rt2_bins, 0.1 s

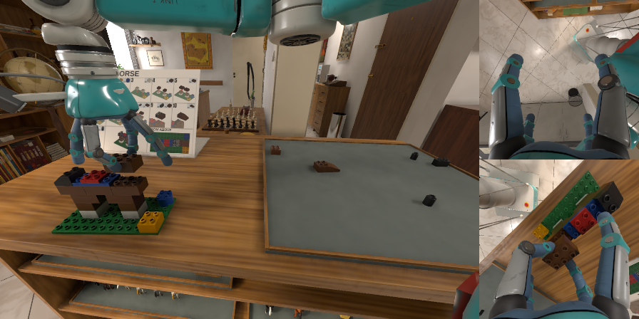R 477 -39 958, 0 1 -100, 81 -59 -1, 25, tips 0 -17 122, 75 0 122, 0 21 122, -76 0 122. L 306 326 1307, -1 0 -100, 0 -100 0, 126, tips 0 73 123, 73 0 123, 0 -73 123, -73 0 123. Base. Head -35 28. Camera 151 -53 1093, 72 -51 -46, -58 -82 0

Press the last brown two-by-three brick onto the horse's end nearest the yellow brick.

0 128 128 128 128 128 128 235 128 128 128 128 128 128 128 128 128 128 128 128 128 128 128 128 128 128 0 128 128 128 128 128 128 128 128 128 128 128 128 128 128 128 128 128
